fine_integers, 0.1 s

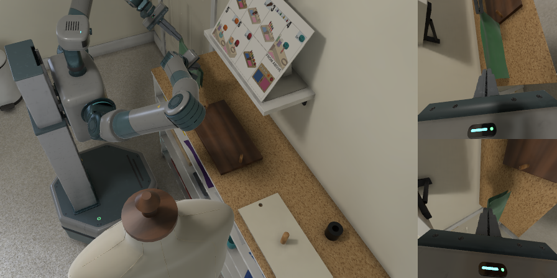R 537 -77 200, 61 44 -66, -74 4 -67, 2. L 547 143 200, 57 -49 -66, -75 3 -66, 2. Base. Camera -31 -1242 1357, 30 53 -79, 89 -45 3
53659,-7697,19970,-17344,15099,-2420,234,54722,14269,19994,-17002,21389,-12147,194,0,0,0

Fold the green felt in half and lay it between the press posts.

53656,-7703,19973,-17344,15102,-2418,542,54729,14266,19973,-16983,21386,-12124,0,6,-5,0
